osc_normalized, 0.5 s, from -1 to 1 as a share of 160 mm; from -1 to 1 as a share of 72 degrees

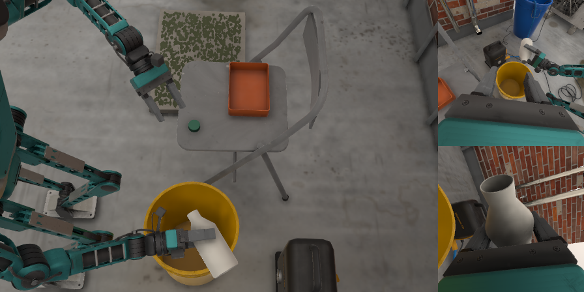R 589 -122 549, 98 17 -4, 5 -7 100, 80. L 472 157 769, 53 -63 -57, -77 -64 0, 58. Camera 599 -463 1807, 0 45 -89, 100 3 2

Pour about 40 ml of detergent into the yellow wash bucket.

[0.000, 0.000, 0.000, 0.000, 0.000, 0.000, -0.50, 0.000, 0.000, 0.000, 0.003, -0.002, -0.001, -0.23]
